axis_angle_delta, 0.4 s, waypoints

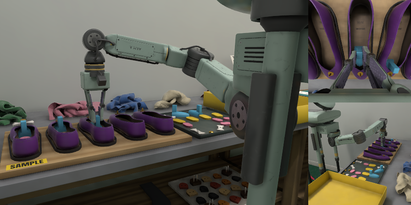R 656 264 914, 0 0 -100, 0 100 0, 15. Base. Camera -140 474 1131, 86 -46 -21, -47 -88 1

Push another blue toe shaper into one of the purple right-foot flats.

position: 4.0 0.3 -0.1; rotation: 0.43 -0.90 0.03 0.1; gripper: 0.9
base: 0.0 0.0 0.0
